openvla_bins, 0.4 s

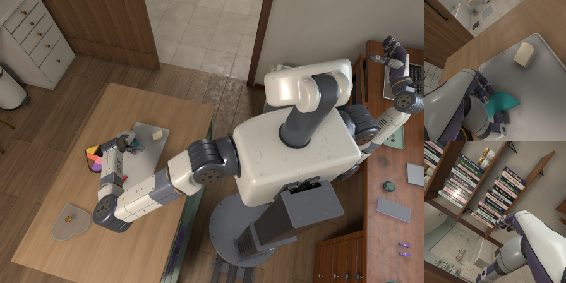R 603 -334 950, -69 -69 24, 73 -63 28, 96, tips 15 -12 123, 21 106 124, 4 106 125, -13 107 122, -28 104 102. L -373 22 1275, -1 45 89, -5 89 -45, 23, tips 16 -20 106, 17 -73 107, 6 -44 74, -10 -40 65, -21 -39 59. Base. Camera 1164, 1 -45 -90

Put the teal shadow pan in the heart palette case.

128 128 128 128 128 128 255 128 128 128 128 128 128 128 128 128 128 128 128 128 128 128 128 128 128 128 128 128 45 129 124 128 129 133 127 128 128 128 128 128 127 128 127 128 128 128 128
